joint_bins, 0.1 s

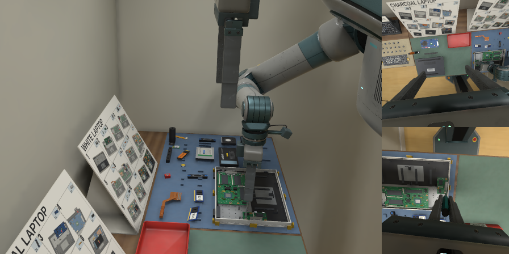R joints 47 35 -81 132 52 -100 99, 372 -124 99, 1 0 -100, 14 99 0, 19. L joints 118 43 -91 117 -64 96 -105, 486 194 513, 0 0 -100, 0 -100 0, 128. Torso joints 874. Base. Camera 550 908 736, -1 -92 -39, -100 -1 3

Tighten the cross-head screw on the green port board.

135 128 120 128 130 134 87 1 128 128 128 128 128 128 128 255 128 128 128 128
